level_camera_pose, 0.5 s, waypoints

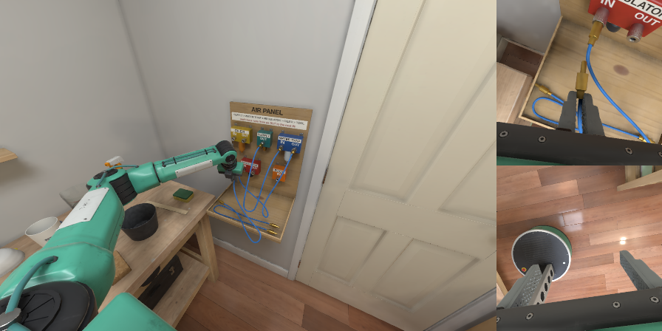R 536 363 4, 0 100 0, 90 0 -43, 110. L -70 491 669, 9 92 39, 97 0 -22, 9. Base. Head 26 32. Camera 669, 0 52 85, 100 0 0
R634591251500600500590500457110 L483623417509592539597500478009 B500500500 E500500

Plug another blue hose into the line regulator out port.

L500628421517592536590500457000
